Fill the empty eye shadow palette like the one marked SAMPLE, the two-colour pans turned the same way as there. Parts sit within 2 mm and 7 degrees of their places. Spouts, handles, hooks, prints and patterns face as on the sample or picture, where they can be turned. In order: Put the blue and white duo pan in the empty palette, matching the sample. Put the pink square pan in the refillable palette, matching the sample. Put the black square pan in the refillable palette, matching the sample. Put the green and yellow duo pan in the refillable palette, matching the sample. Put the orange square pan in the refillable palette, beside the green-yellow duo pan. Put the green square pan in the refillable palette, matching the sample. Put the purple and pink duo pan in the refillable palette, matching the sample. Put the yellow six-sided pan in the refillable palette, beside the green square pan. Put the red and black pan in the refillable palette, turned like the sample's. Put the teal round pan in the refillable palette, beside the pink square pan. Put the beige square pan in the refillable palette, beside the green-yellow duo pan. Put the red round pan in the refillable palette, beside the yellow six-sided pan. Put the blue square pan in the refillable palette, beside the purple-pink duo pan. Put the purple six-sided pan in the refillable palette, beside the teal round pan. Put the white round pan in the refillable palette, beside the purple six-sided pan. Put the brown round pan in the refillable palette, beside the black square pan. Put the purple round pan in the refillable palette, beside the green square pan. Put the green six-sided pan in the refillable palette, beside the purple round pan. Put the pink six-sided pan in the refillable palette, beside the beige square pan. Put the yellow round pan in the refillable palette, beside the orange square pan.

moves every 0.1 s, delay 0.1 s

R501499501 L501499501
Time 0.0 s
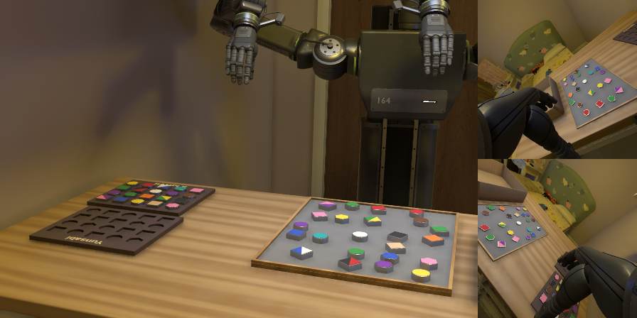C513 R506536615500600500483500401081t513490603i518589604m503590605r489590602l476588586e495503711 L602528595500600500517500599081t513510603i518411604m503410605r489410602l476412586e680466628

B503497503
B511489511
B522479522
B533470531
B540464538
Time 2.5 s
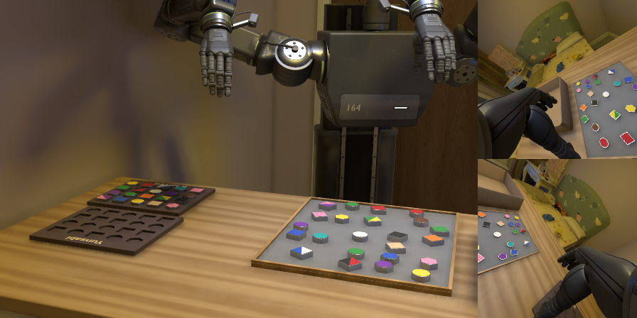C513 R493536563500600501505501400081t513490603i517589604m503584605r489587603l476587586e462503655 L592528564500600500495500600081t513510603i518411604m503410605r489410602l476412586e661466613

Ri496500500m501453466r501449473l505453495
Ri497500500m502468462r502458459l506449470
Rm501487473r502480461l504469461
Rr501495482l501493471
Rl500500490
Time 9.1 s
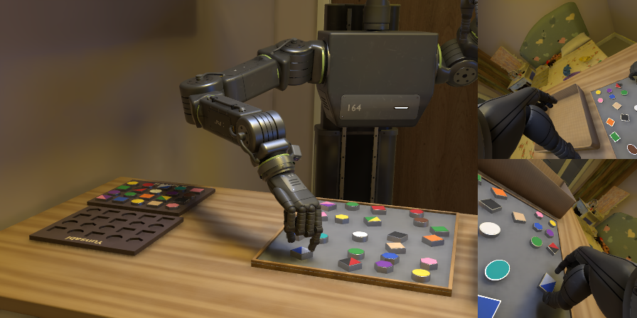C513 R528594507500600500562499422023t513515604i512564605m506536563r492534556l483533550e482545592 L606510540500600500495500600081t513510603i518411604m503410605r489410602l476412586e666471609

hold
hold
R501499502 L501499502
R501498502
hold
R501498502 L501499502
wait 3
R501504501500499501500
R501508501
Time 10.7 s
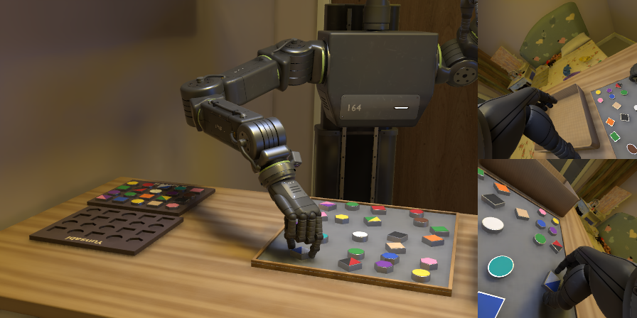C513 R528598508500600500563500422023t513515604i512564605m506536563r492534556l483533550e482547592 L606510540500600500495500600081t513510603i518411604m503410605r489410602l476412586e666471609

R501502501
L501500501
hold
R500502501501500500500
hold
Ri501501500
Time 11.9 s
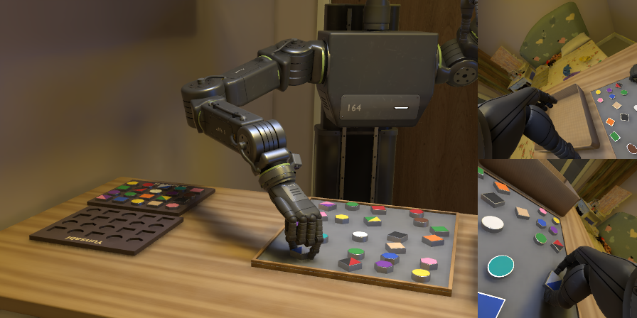C513 R528598507500600500563500422015t513520604i513558604m506536560r492533554l482533549e482547592 L606510540500600500495500600081t513510603i518411604m503410605r489410602l476412586e666471609

Ri500497500m500500497r500500498l500500498
Ri500496500r500500498l500500498
Rt500504499i500495499m500500498r500500498
Rt500505499m500501498r500501498l500501499
Ri500495499l500501499
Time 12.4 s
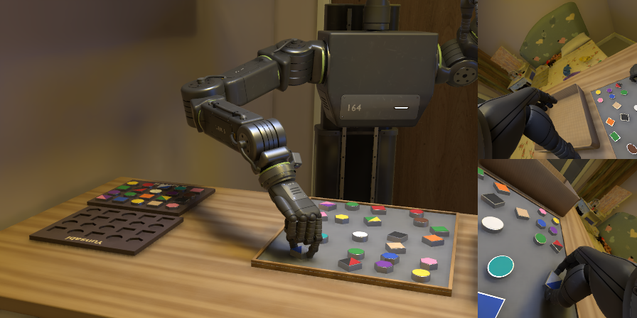C513 R528598507500600500563500422014t513520604i513557605m506537556r492534551l482533546e482547592 L606510540500600500495500600081t513510603i518411604m503410605r489410602l476412586e666471609

R501498501
R501493502r500501499
R500487502
R495482503500503500500
R488480504500506500500
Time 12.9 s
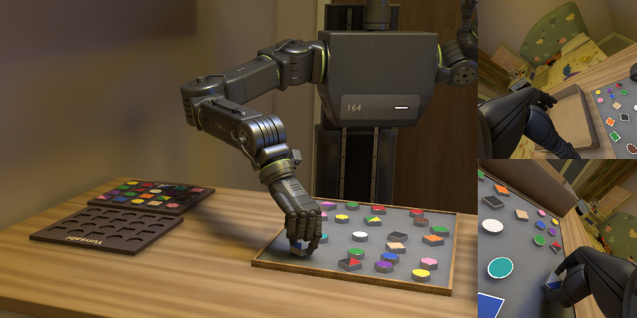C513 R528595508500600500562500422014t513520604i512557605m506537556r492535549l482534545e482546592 L606510540500600500495500600081t513510603i518411604m503410605r489410602l476412586e666471609

R476482507500511500500
R464485510500515500500
R451489513500518500500
R442494515500518500500e474489530
R436497517500519500500
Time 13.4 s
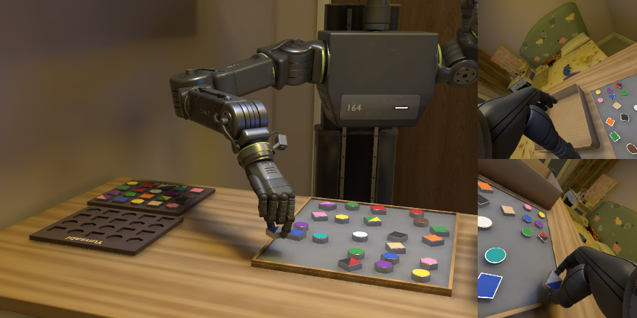C513 R513590511500600500545500411014t513520604i512557605m506537556r492535549l482534545e473542601 L606510540500600500495500600081t513510603i518411604m503410605r489410602l476412586e666471609

R434499518500519500500
R433499518500519500500
R433499518500519500500
R433499518500519501500
R433499518500519501500
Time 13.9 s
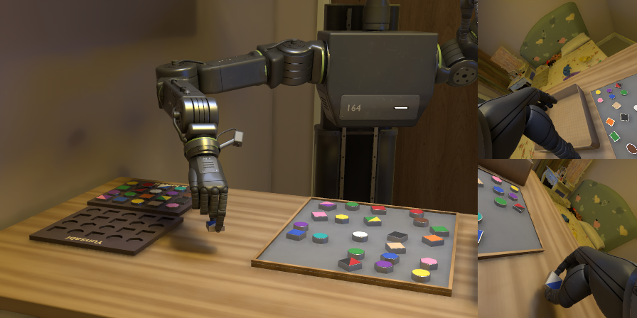C513 R485590518501600500520500402014t513520604i512557605m506537556r492535549l482534545e465538614 L606510540500600500495500600081t513510603i518411604m503410605r489410602l476412586e666471609

R433499518500519501500
R433498518500519500500
R433498518500519500500
R434498518500519500500
R435499517500519501500t499505499i501495499
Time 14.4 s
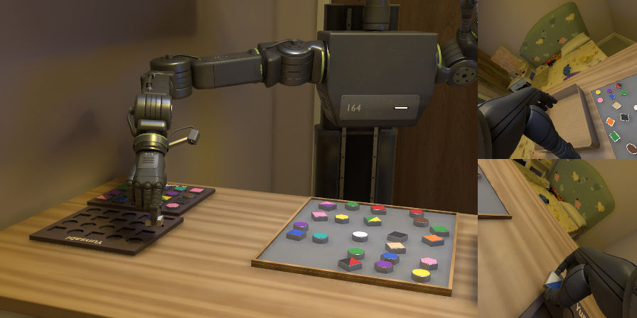C513 R458590525501600500494500400014t513520604i512557605m506537556r492535549l482534545e461536623 L606510540500600500495500600081t513510603i518411604m503410605r489410602l476412586e666471609

R439500516500518501500
R447502514500517501500
R457505512500516501500
R470508509500513501500
R481508506500509501500
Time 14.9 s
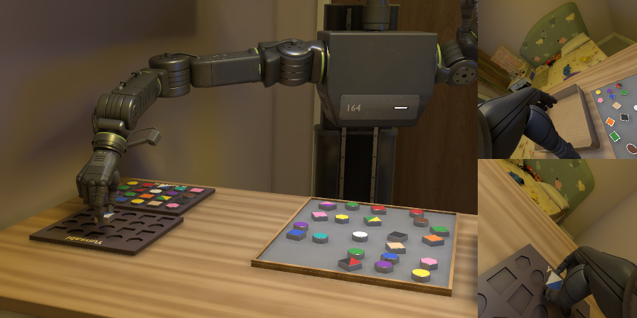C513 R437591531501600500471500404014t512521604i513557605m506537556r492535549l482534545e460536625 L606510540500600500495500600081t513510603i518411604m503410605r489410602l476412586e666471609

R491507504
R497506502500503501500
R500504501
R501502501
hold
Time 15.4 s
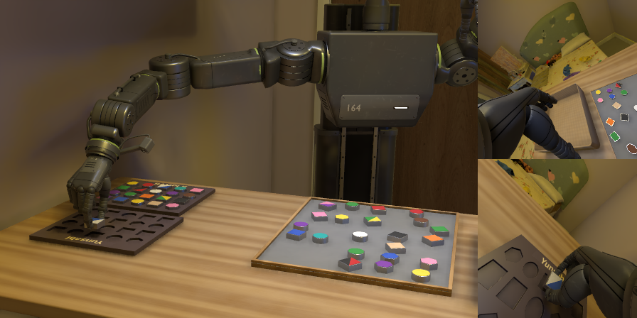C513 R434594531500600500466500406014t512521604i513557605m506537556r492535549l482534545e460536625 L606510540500600500495500600081t513510603i518411604m503410605r489410602l476412586e666471609

hold
R501499501
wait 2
R500501500500501500500
R500503499500503500500
R500507499t502505499
R501508499
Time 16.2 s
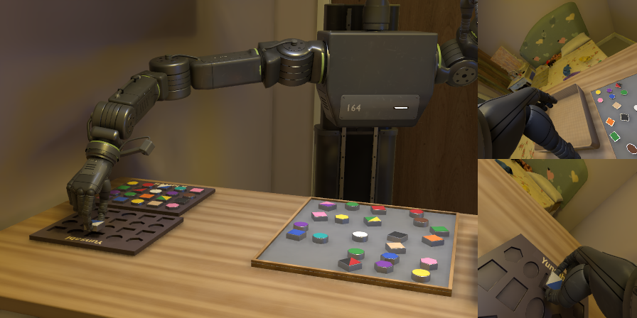C513 R434595531500600500464500407014t512521604i513557605m506537556r492535549l482534545e461537624 L606510540500600500495500600081t513510603i518411604m503410605r489410602l476412586e666471609

R501508500
R501506501
R501503501
hold
hold
hold
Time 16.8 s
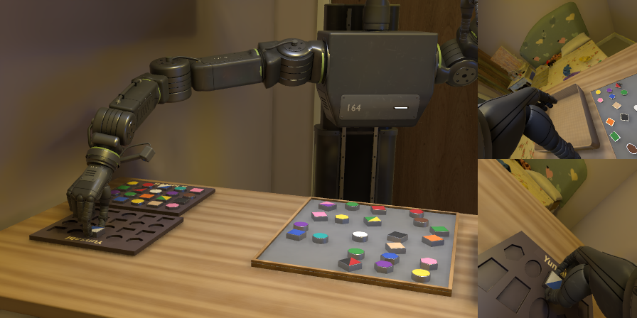C513 R434598531500600500463500407014t513521604i513557605m506537556r492535549l482534545e461538623 L606510540500600500495500600081t513510603i518411604m503410605r489410602l476412586e666471609

Rt500502500i501497500
Rt500501500i500501500
Rt500499500
Rt500499500i500502500
Rt500498500i500502500
hold
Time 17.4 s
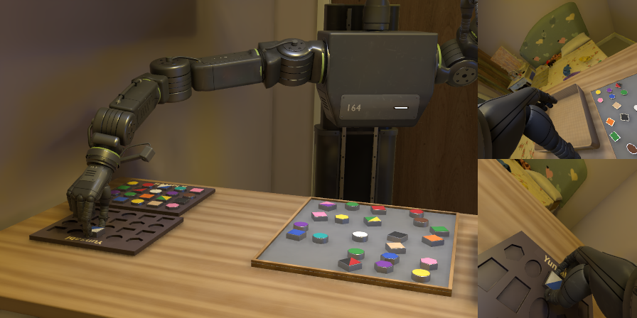C513 R434598531500600500463500407016t513519604i513558605m506537556r492535549l482534545e461538623 L606510540500600500495500600081t513510603i518411604m503410605r489410602l476412586e666471609

R501499501
R501498501i500502500
R501494501
R501488501
R504482501t500498500i500502501m500500501r500500501l500500501
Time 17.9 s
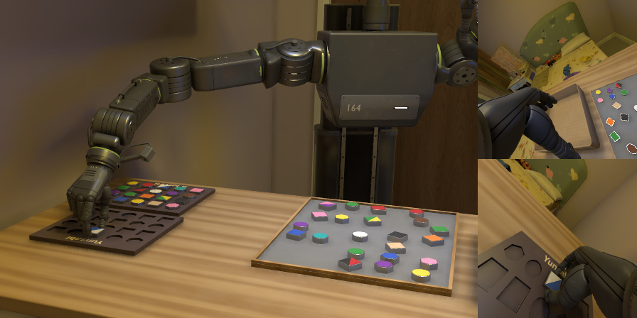C513 R434597531500600500463500407018t513518604i513560605m506537556r492535549l482534545e461537623 L606510540500600500495500600081t513510603i518411604m503410605r489410602l476412586e666471609

R510479501499498500500i500502500m500499504r500499502
R521481501500496500500t500498500i500502500m500500505r500498503l500500502
R533485502500494500500t500498500m500500504r500498503
R547490503500493500500m499500503
R560493504500492500500r500501503l501499503
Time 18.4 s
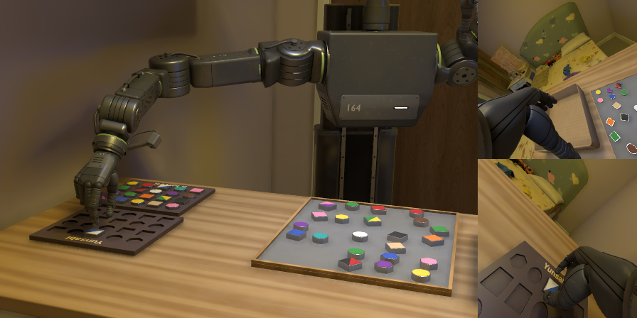C513 R441591531500600500467500405022t513516604i513563605m506537561r492533553l482534547e460535627 L606510540500600500495500600081t513510603i518411604m503410605r489410602l476412586e666471609

R568496506500492499500m500500501
R572498507500492499500l500500501
R572499509500492499500l500500501
R573499511500492500500e499498498
R572499513500492500500
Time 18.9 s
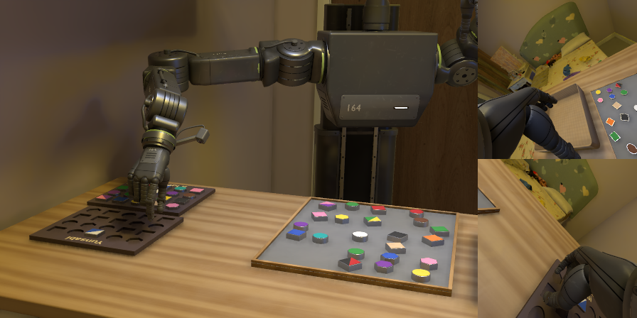C513 R468590533500600500478500403022t513515604i513563605m505537562r492534555l482533550e459534629 L606510540500600500495500600081t513510603i518411604m503410605r489410602l476412586e666471609

R572499515500491499500
R571500518500491499500
R571499520500491499500
R570499522500492499500
R570499523500492500500
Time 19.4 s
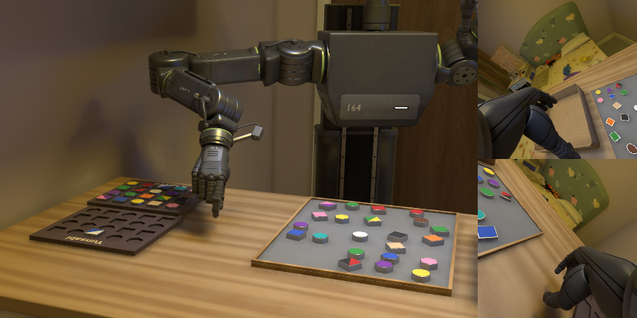C513 R497590539500600500489500401022t513515604i513563605m505537562r492534555l482533550e460535626 L606510540500600500495500600081t513510603i518411604m503410605r489410602l476412586e666471609

R569499525500492500500
R569499527500492500500
R567500528501492499500e511512474
R564502529501491499500e513511472
R557505528501492499500
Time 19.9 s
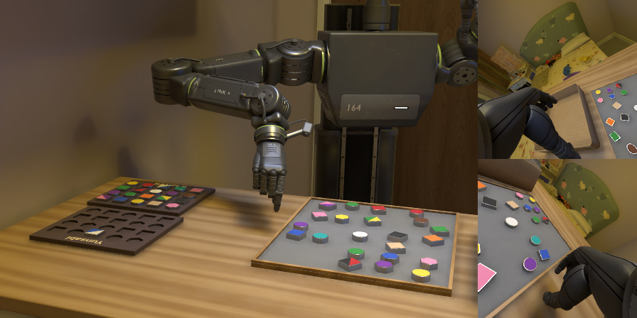C513 R524590549500600500500500400022t513515604i513563605m505537562r492534555l482533550e464540616 L606510540500600500495500600081t513510603i518411604m503410605r489410602l476412586e666471609

R548508525500492500500
R536510520500494500500
R525510514500495500500
R515508509
R507506505
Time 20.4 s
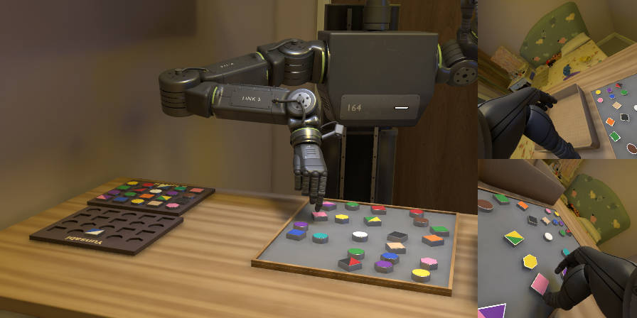C513 R541593557500600500510500400022t513515604i513563605m505537562r492534555l482533550e468544609 L606510540500600500495500600081t513510603i518411604m503410605r489410602l476412586e666471609

hold
hold
R501500501
hold
hold
R501504500500499500500
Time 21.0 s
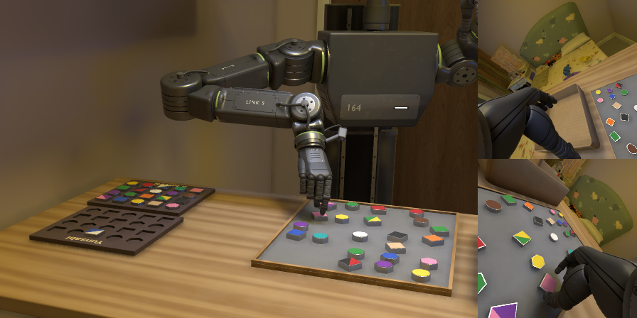C513 R542595558500600500510500401022t513515604i513563605m505537562r492534555l482533550e469545609 L606510540500600500495500600081t513510603i518411604m503410605r489410602l476412586e666471609

R501508500500498500500t500502500i500498500
R501509500t500504500l500500499
R501508501t500506500i500495500m500500498r500500498l500500498
Rt500501500i500500501m500500501r499500500l500499500
Rt500504499i500495499m500500499r500500499l500500499
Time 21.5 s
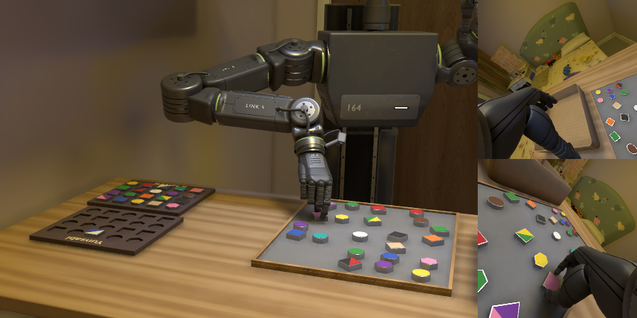C513 R542598557500600500512500401016t513519604i513560605m506537561r492534554l482533549e469546609 L606510540500600500495500600081t513510603i518411604m503410605r489410602l476412586e666471609

Rt500498500i500501500m500500501r500500501l500500501
Rt500501500i500498500
Rt500502500i500498500
Rt500505499i500494499m500500498r500500498l500500498
Rm500500497
Rt500505499r500500497
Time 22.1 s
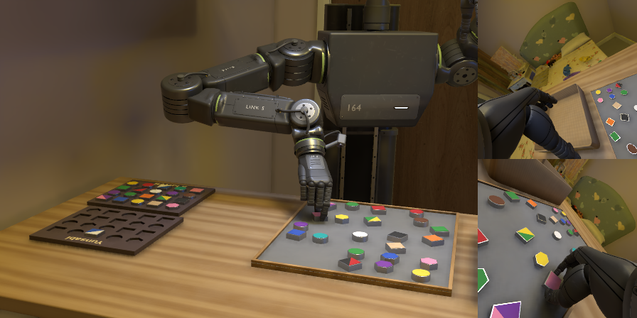C513 R542598557500600500512500401014t513520604i513558605m506537561r492534554l482533549e469546609 L606510540500600500495500600081t513510603i518411604m503410605r489410602l476412586e666471609

Ri501495499m500500497l501500498
Rr500500498
Rm500500498r500500498l500501498
Rm500500498
R501496501
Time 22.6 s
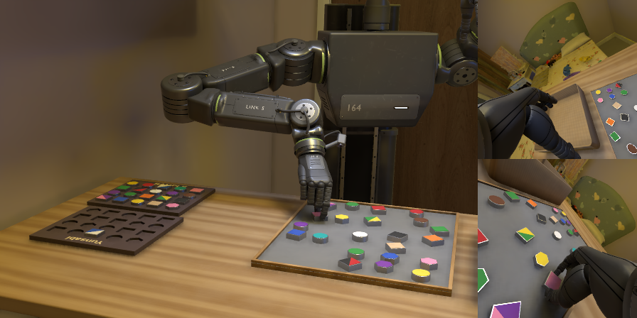C513 R542598557500600500512500401014t513520604i513558605m506537557r492534551l482534546e469546609 L606510540500600500495500600081t513510603i518411604m503410605r489410602l476412586e666471609

R501491501r500501499l500500499
R497485500
R492482499500502500500
R481481497500503500500
R468482496500505500500
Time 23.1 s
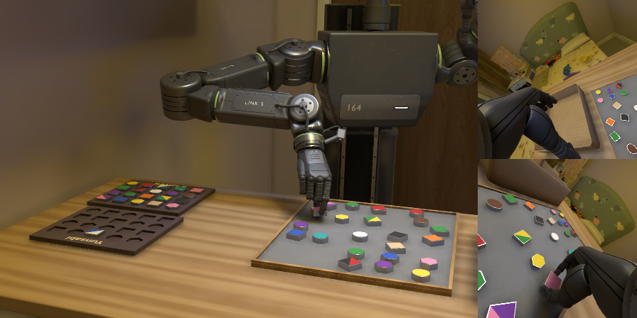C513 R541594557500600500511500401014t513520604i513558605m506537556r492535550l482534545e467544611 L606510540500600500495500600081t513510603i518411604m503410605r489410602l476412586e666471609

R453486494500506500500
R440492492500507500500
R431496490500507500500
R427498489500507500500
R426499489499507501500
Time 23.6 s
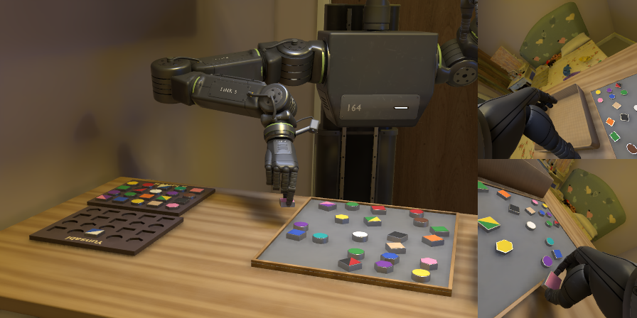C513 R519590554500600501503501400014t513520604i513558605m506537556r492535550l482534545e460535627 L606510540500600500495500600081t513510603i518411604m503410605r489410602l476412586e666471609

R426499489499507501500
R426499489499507501500
R425498490500507500500
R425499490500507500500
R425498490500507500500
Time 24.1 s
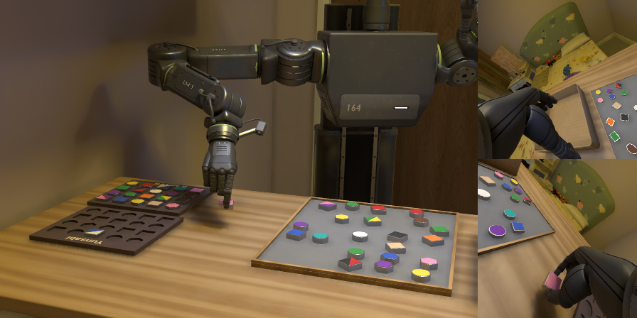C513 R489590549501600500493501400014t513520604i513558605m506537556r492535550l482534545e457529639 L606510540500600500495500600081t513510603i518411604m503410605r489410602l476412586e666471609

R426499489499507501500
R426499489499507501500
R426499489499508501500
R426498489500508501500
R426498489500507501500
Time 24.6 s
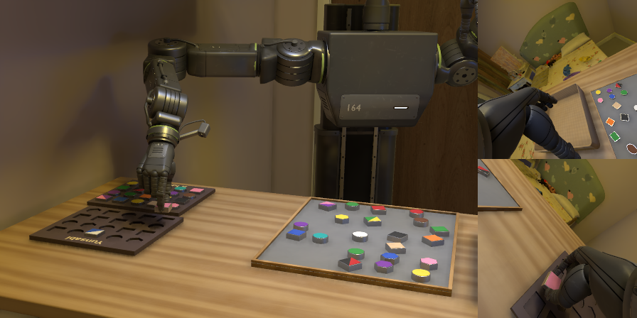C513 R458590544501600500483500401014t513520604i513558605m506537556r492535550l482534545e457528640 L606510540500600500495500600081t513510603i518411604m503410605r489410602l476412586e666471609

R426499490500507501500
R428499490500507501500
R431499490500507501500
R438502491500507501500e507514465
R448506492499506501500
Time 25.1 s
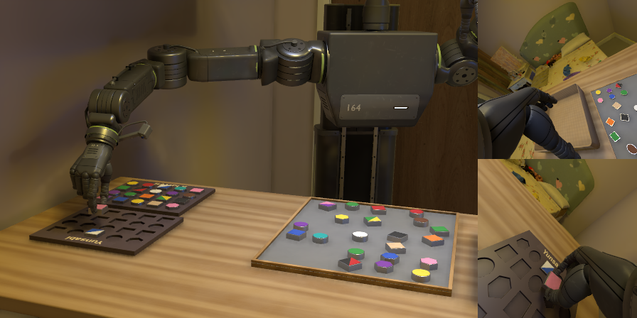C513 R428590540501600501474501403014t513520604i513558605m506537556r492535550l482534545e459533630 L606510540500600500495500600081t513510603i518411604m503410605r489410602l476412586e666471609

R461508494499505501500
R475509496500504501500
R486508498500503501500
R495507499
R499505500
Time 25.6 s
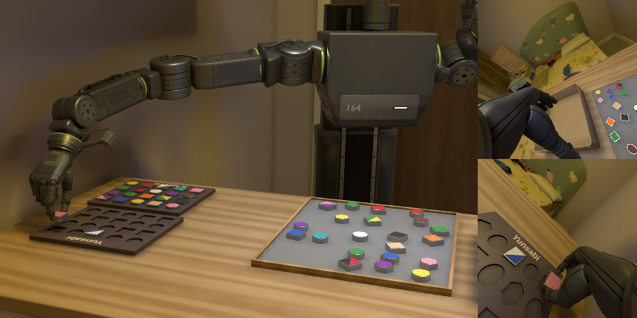C513 R414593538500600500468500405014t513520604i513558605m506537556r492535550l482534545e462537621 L606510540500600500495500600081t513510603i518411604m503410605r489410602l476412586e666471609

R501503500
Rt501505499
hold
hold
hold
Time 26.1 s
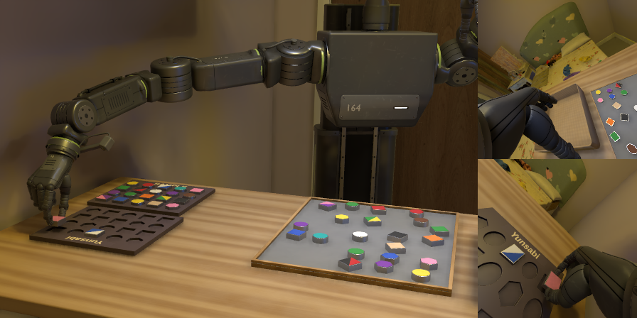C513 R414595538500600500467500405014t513521604i513558605m506537556r492535550l482534545e462537620 L606510540500600500495500600081t513510603i518411604m503410605r489410602l476412586e666471609

R501503501500501500500
R501506501500502500500
R501507501
R501506501
R501504501
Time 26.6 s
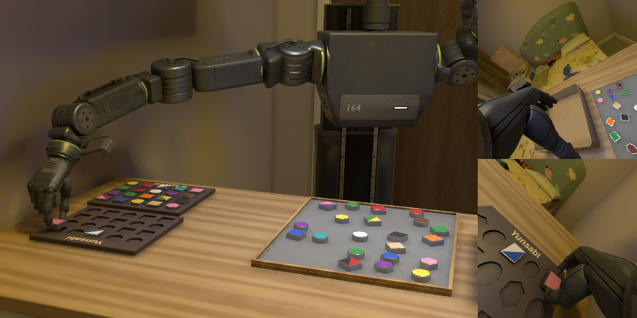C513 R414597538500600500466500406014t513521604i513558605m506537556r492535550l482534545e462538620 L606510540500600500495500600081t513510603i518411604m503410605r489410602l476412586e666471609

R501502501
hold
hold
Rt500504500i500497500
Rt500501500i500499500
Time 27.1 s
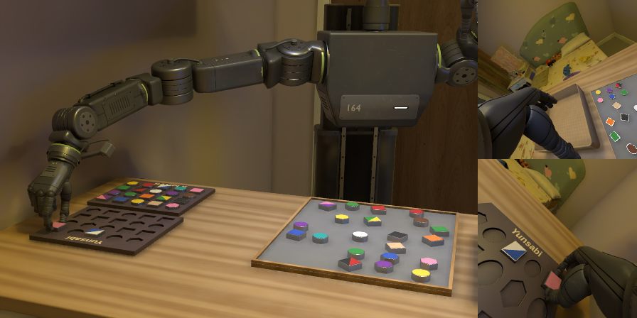C513 R414598538500600500466500406014t513521604i513558605m506537556r492535550l482534545e462538620 L606510540500600500495500600081t513510603i518411604m503410605r489410602l476412586e666471609

Rt500499500i500501500
Ri500502500
Rt500499500
hold
hold
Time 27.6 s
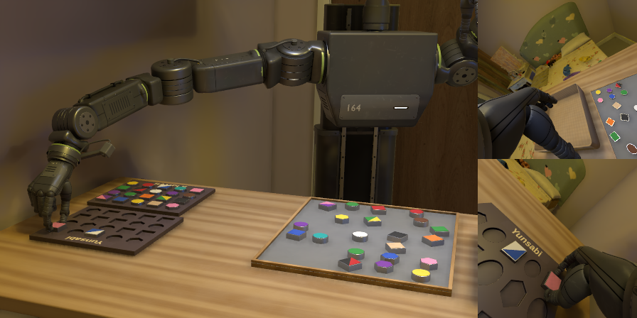C513 R414598538500600500466500406016t513519604i513559605m506537556r492535550l482534545e462538620 L606510540500600500495500600081t513510603i518411604m503410605r489410602l476412586e666471609

R501497501i500502500
R501495501
R501490502m500500501r500500501l500500501
R502485502t500497500i500503500m500500503r500499502l500499502
R507481501500498500500m500500505r500498503l501498502
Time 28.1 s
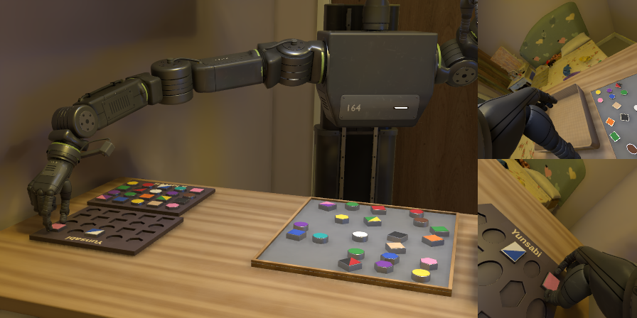C513 R414596538500600500466500406018t513518604i513561605m506537556r492535550l482534545e462538621 L606510540500600500495500600081t513510603i518411604m503410605r489410602l476412586e666471609

R515480500500495500500l501499502
R527483500500492500500m500500503r500500502l501499502
R540488499500489500500t500499500r500500502
R554493498500487500500m500500501l500500501
R565496498500485500500r500500501
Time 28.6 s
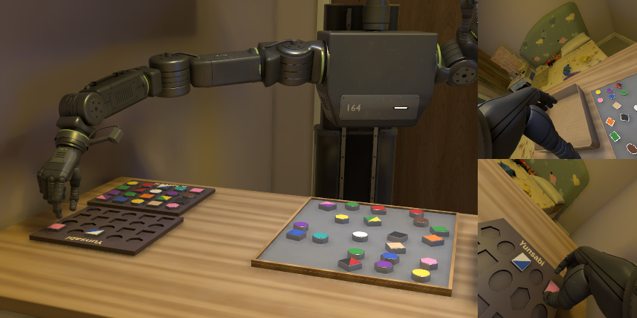C513 R425590537499600500476500403022t513515604i513563605m506536562r492533554l483532549e460534627 L606510540500600500495500600081t513510603i518411604m503410605r489410602l476412586e666471609

R572498497500485499500l500501501
R574499497500485499500r500501501
R575499497500485499500
R575499497500485499500l500500501
R575499498500485499500
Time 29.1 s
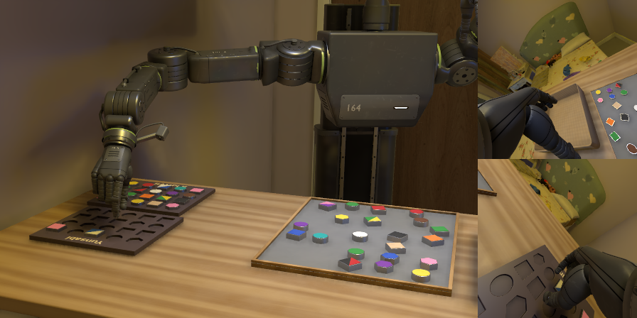C513 R451589535499600500495500400022t513515604i513563605m506536562r492534555l482533550e458532632 L606510540500600500495500600081t513510603i518411604m503410605r489410602l476412586e666471609

R575500498500485499500
R575500497500485499500
R575499497500485499500
R575499497500485500500e505506480
R575499497500485500500
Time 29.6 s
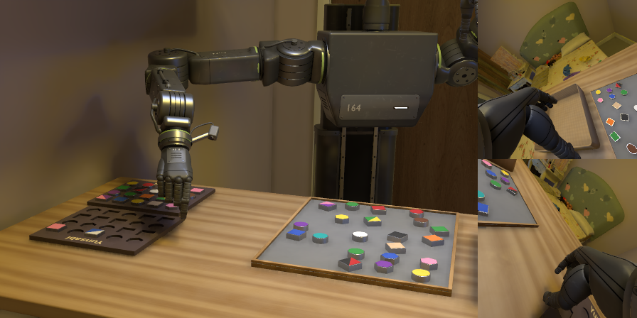C513 R481590534500600500515500401022t513515604i513563605m506536562r492534555l482533550e459534627 L606510540500600500495500600081t513510603i518411604m503410605r489410602l476412586e666471609

R574499497500485500500
R574499497500486499500
R574499497500486499500
R574499497500486499500
R574499497500485500500
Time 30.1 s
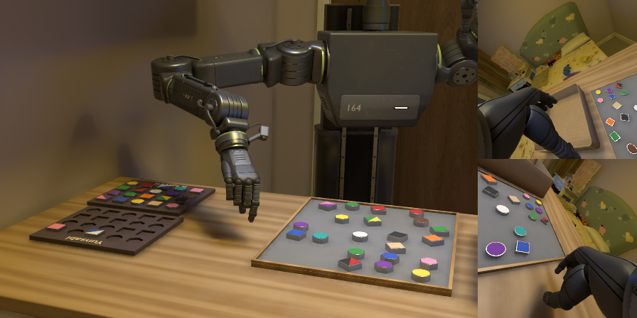C513 R511590532500600500535500406022t513515604i513563605m506536562r492534555l482533550e464538615 L606510540500600500495500600081t513510603i518411604m503410605r489410602l476412586e666471609

R574499497500485500500e523511461
R574498497500485500500e527509459
R574498497500486500500e530509459
R574498497499486500500e534510459
R573500498499486499500e538511460
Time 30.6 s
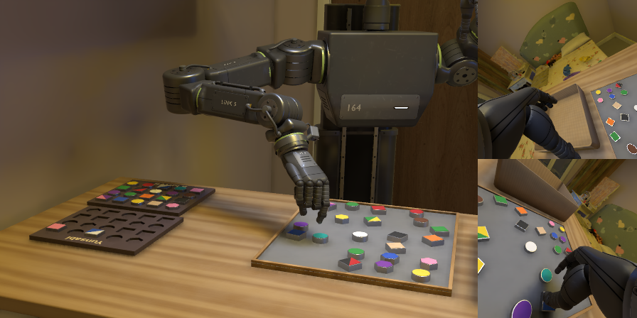C513 R540590530499600501553501415022t513515604i513563605m506536562r492534555l482533550e475543599 L606510540500600500495500600081t513510603i518411604m503410605r489410602l476412586e666471609

R571501498500485499500e540509462
R567503498500485499500
R559506498500486500500
R548509499499488500500
R534510499499490500500
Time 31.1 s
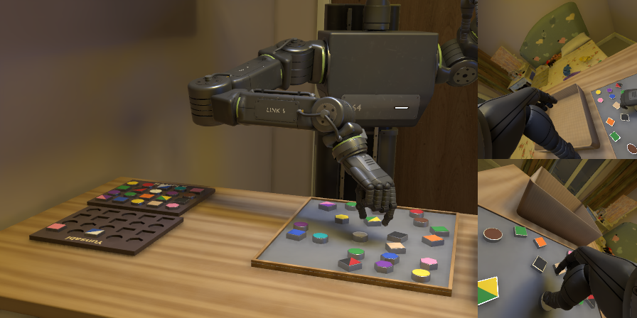C513 R567591528500600501569501428022t513515604i513563605m506536562r492534555l482533550e490546585 L606510540500600500495500600081t513510603i518411604m503410605r489410602l476412586e666471609

R521510500499493499500
R511507501
R505504501500498500500
hold
R501500501500500500500
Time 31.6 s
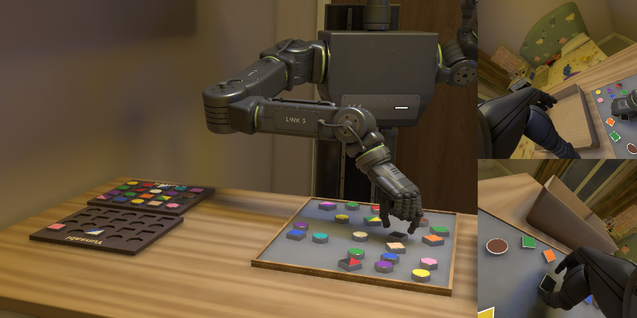C513 R575594528500600500575500434022t513515604i513563605m506536562r492534555l482533550e494548583 L606510540500600500495500600081t513510603i518411604m503410605r489410602l476412586e666471609

hold
hold
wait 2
R499504501
R499508501t500502500i500498500
R499509501t500504500i500496500l500500499
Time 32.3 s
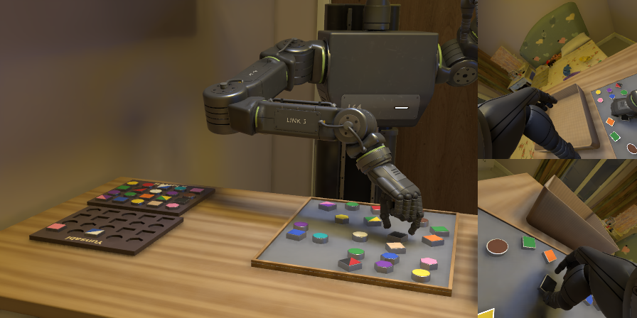C513 R575595528500600500575500434022t513515604i513563605m506536562r492534555l482533550e494549584 L606510540500600500495500600081t513510603i518411604m503410605r489410602l476412586e666471609

R499508501t500502500i500499500l500501500
R500505501t500503500i500497500
Rt500499500i500501500l500500501
Rt500499500
Rt500501500i500498500
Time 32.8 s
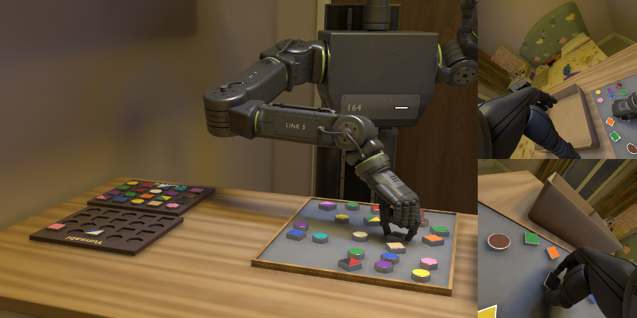C513 R574598528500600500575500434018t513518604i513561605m506536562r492534555l482533550e494550584 L606510540500600500495500600081t513510603i518411604m503410605r489410602l476412586e666471609

Rt500504500i500496500
Rl500500499
Rt500504500i500496500
Rt500502500
Rt500505499i500494499m500500498r499500498l500500498
Rm500500497l501500498
Rt500507499i501493499r500500497
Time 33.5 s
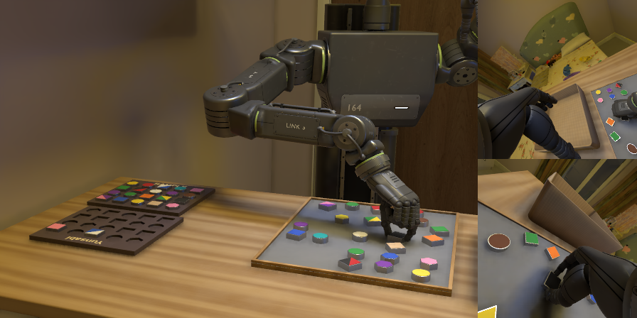C513 R574598528500600500575500434014t513520604i512558605m506536561r492534554l482533549e494550584 L606510540500600500495500600081t513510603i518411604m503410605r489410602l476412586e666471609

Rm500500497l501500498
Rr500500498
Rm500500498r500500498l500500498
hold
hold
R500494501
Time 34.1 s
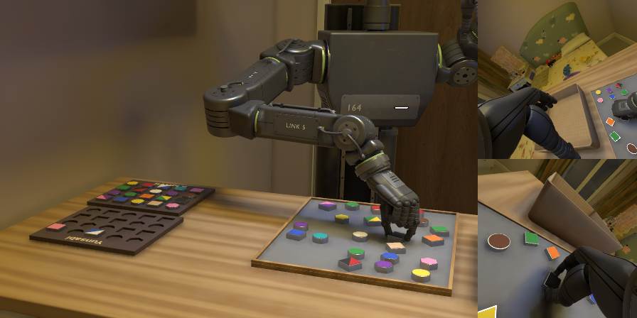C513 R574598528500600500575500434014t513521605i513557606m506537557r492534551l482533546e494550584 L606510540500600500495500600081t513510603i518411604m503410605r489410602l476412586e666471609

R499488501500501500500
R495482502500503500500
R488481503500505500500
R475482506500508500500i501493498m500501499r500501499l500501499
R462484508500511500500
